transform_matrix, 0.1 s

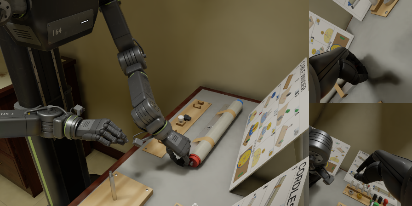R 402 -161 172, 67 34 -66, 72 -5 70, 0, tips 13 31 104, 13 48 106, 5 37 62, -8 34 55, -18 33 50. L 498 -7 13, 1 26 -97, -100 5 0, 11, tips 12 -22 104, 12 -55 105, 6 -37 53, -9 -36 47, -18 -35 43. Base. Camera 792 -622 639, -45 73 -51, 86 50 -4
right matrix: -0.208 0.716 0.667 0.402 0.939 -0.045 0.341 -0.161 0.274 0.697 -0.663 0.172; gripper: 0.000; thumb: 0.013 0.031 0.104; index: 0.013 0.048 0.106; middle: 0.005 0.037 0.062; ring: -0.008 0.034 0.055; little: -0.018 0.033 0.050
left matrix: -0.044 -0.999 0.012 0.498 -0.964 0.046 0.261 -0.007 -0.261 0.000 -0.965 0.013; gripper: 0.011; thumb: 0.012 -0.022 0.104; index: 0.012 -0.055 0.105; middle: 0.006 -0.037 0.053; ring: -0.009 -0.036 0.047; little: -0.018 -0.035 0.043
base: 0.000 0.000 0.000

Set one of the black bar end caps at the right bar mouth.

right matrix: -0.208 0.716 0.667 0.402 0.939 -0.044 0.340 -0.161 0.273 0.697 -0.663 0.172; index: 0.013 0.049 0.106
left matrix: -0.044 -0.999 0.012 0.498 -0.964 0.046 0.263 -0.004 -0.263 0.000 -0.965 0.012; gripper: 0.000; thumb: 0.014 -0.040 0.099; index: 0.015 -0.038 0.099; ring: -0.009 -0.035 0.047
